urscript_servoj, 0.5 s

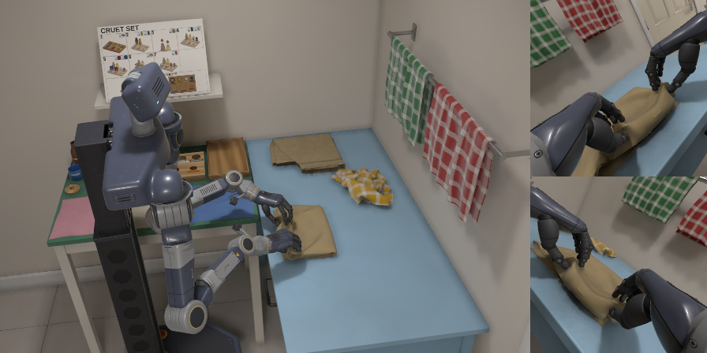R joints 86 29 -131 109 -20 -33 55, 442 -37 832, 39 27 -88, 84 27 46, 18, tips 16 32 124, 22 65 128, 3 66 127, -14 68 124, -31 69 112. L joints 66 -20 -46 107 45 -60 -63, 452 103 832, 35 -33 -88, -80 39 -46, 21, tips 15 -31 124, 21 -64 127, 4 -70 125, -14 -69 124, -31 -71 112. Torso joints 584. Base. Camera 146 -1428 2117, 13 81 -57, 98 -19 -4
servoj([1.5063, 0.5017, -2.2911, 1.8974, -0.3524, -0.5759, 0.9531]) # right
rq_move(206) # right
set_thumb([0.016, 0.032, 0.124]) # right
set_index([0.022, 0.065, 0.128]) # right
set_middle([0.003, 0.066, 0.127]) # right
set_ring([-0.014, 0.068, 0.124]) # right
set_little([-0.031, 0.069, 0.112]) # right
servoj([1.1498, -0.3432, -0.8090, 1.8625, 0.7805, -1.0493, -1.0927]) # left
rq_move(199) # left
set_thumb([0.015, -0.031, 0.124]) # left
set_index([0.021, -0.064, 0.127]) # left
set_middle([0.004, -0.070, 0.125]) # left
set_ring([-0.014, -0.069, 0.124]) # left
set_little([-0.031, -0.071, 0.112]) # left
set_torso([0.584])
set_base([0.000, 0.000, 0.0000])

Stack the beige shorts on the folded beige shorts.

servoj([1.4172, 0.5227, -2.2278, 1.9443, -0.2172, -0.7076, 0.8883]) # right
rq_move(95) # right
set_thumb([0.015, 0.009, 0.125]) # right
set_index([0.020, 0.085, 0.125]) # right
set_middle([0.004, 0.085, 0.125]) # right
set_ring([-0.012, 0.084, 0.122]) # right
set_little([-0.027, 0.087, 0.109]) # right
servoj([1.1387, -0.3402, -0.8391, 1.9214, 0.6389, -1.1048, -0.9642]) # left
rq_move(93) # left
set_thumb([0.015, -0.009, 0.124]) # left
set_index([0.021, -0.085, 0.125]) # left
set_middle([0.004, -0.085, 0.125]) # left
set_ring([-0.013, -0.085, 0.121]) # left
set_little([-0.027, -0.087, 0.110]) # left
